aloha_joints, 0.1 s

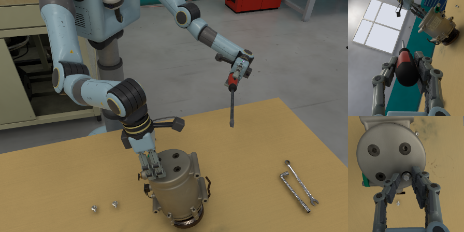R joints 48 37 64 34 -99 133, 594 -541 228, 28 4 -96, 51 -85 11, 22. L joints 55 -9 21 97 -78 -4, 639 -83 253, 11 -98 14, -22 -17 -96, 30. Torso joints 461. Camera 851 -938 824, -35 67 -65, 88 47 1
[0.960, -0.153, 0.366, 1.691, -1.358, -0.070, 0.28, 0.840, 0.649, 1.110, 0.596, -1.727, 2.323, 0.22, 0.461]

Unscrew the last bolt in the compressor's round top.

[0.958, -0.153, 0.370, 1.693, -1.359, -0.070, 0.01, 0.840, 0.650, 1.111, 0.599, -1.730, 2.316, 0.06, 0.461]
